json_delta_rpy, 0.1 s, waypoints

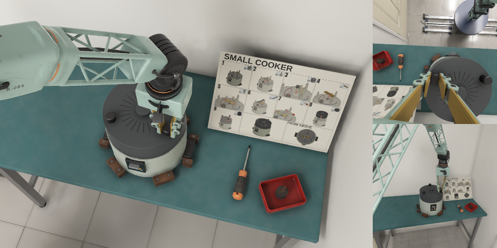R 677 -501 1013, 0 0 -100, 9 100 0, 28. Base. Camera 167 -679 2141, 43 10 -90, 24 -97 0

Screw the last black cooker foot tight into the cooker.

{"arm": {"position": {"x": 0.3, "y": 0.3, "z": 0.4}, "rotation": {"roll": -0.5, "pitch": -0.2, "yaw": -17.4}, "grip": 0.22}, "base": {"forward": 0.0, "left": -0.1, "turn_left": 0.0}}
